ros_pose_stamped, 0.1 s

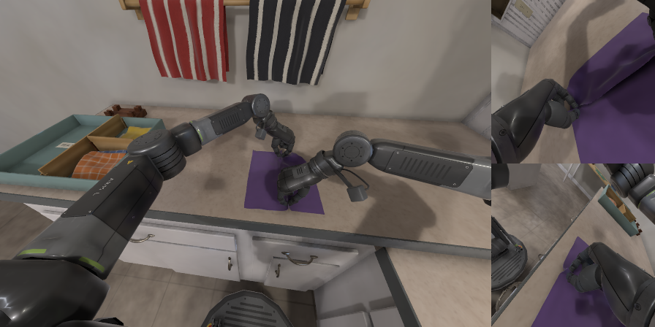R 374 -73 14, 1 0 -100, -10 100 0, 0, tips 16 40 123, 18 54 124, 7 45 63, -10 43 56, -22 41 51. L 588 -55 14, 11 0 -99, -8 100 -1, 0, tips 16 -41 123, 17 -55 124, 7 -45 63, -10 -43 56, -22 -42 51. Base. Head 8 42. Camera 91 11 430, 71 10 -69, 14 -99 -1
right_pose: {position: {x: 0.3738, y: -0.0726, z: 0.0137}, orientation: {x: -0.048, y: 0.999, z: -0.001, w: 0.006}}
right_gripper: {position: 0.0000}
right_thumb: {thumb_x: 0.0160, thumb_y: 0.0404, thumb_z: 0.1227}
right_index: {index_x: 0.0180, index_y: 0.0543, index_z: 0.1237}
right_middle: {middle_x: 0.0068, middle_y: 0.0451, middle_z: 0.0626}
right_ring: {ring_x: -0.0101, ring_y: 0.0427, ring_z: 0.0558}
right_little: {little_x: -0.0217, little_y: 0.0414, little_z: 0.0510}
left_pose: {position: {x: 0.5883, y: -0.0553, z: 0.0142}, orientation: {x: -0.039, y: 0.998, z: -0.003, w: 0.054}}
left_gripper: {position: 0.0000}
left_thumb: {thumb_x: 0.0161, thumb_y: -0.0410, thumb_z: 0.1227}
left_index: {index_x: 0.0174, index_y: -0.0555, index_z: 0.1240}
left_middle: {middle_x: 0.0067, middle_y: -0.0451, middle_z: 0.0627}
left_ring: {ring_x: -0.0100, ring_y: -0.0427, ring_z: 0.0557}
left_little: {little_x: -0.0218, little_y: -0.0422, little_z: 0.0509}
base: {forward: 0.0000, left: 0.0000, turn_left: 0.000}
head: {pan: 0.139, tilt: 0.732}

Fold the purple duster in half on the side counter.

right_pose: {position: {x: 0.3740, y: -0.0727, z: 0.0215}, orientation: {x: -0.048, y: 0.999, z: -0.001, w: 0.001}}
right_thumb: {thumb_x: 0.0172, thumb_y: 0.0561, thumb_z: 0.1165}
right_index: {index_x: 0.0195, index_y: 0.0396, index_z: 0.1174}
right_middle: {middle_x: 0.0068, middle_y: 0.0449, middle_z: 0.0632}
right_ring: {ring_x: -0.0102, ring_y: 0.0430, ring_z: 0.0553}
right_little: {little_x: -0.0213, little_y: 0.0414, little_z: 0.0510}
left_pose: {position: {x: 0.5885, y: -0.0543, z: 0.0207}, orientation: {x: -0.038, y: 0.998, z: 0.001, w: 0.052}}
left_thumb: {thumb_x: 0.0172, thumb_y: -0.0559, thumb_z: 0.1163}
left_index: {index_x: 0.0193, index_y: -0.0394, index_z: 0.1169}
left_middle: {middle_x: 0.0066, middle_y: -0.0443, middle_z: 0.0634}
left_ring: {ring_x: -0.0105, ring_y: -0.0422, ring_z: 0.0562}
left_little: {little_x: -0.0210, little_y: -0.0415, little_z: 0.0512}
base: {forward: 0.0000, left: 0.0001, turn_left: 0.000}
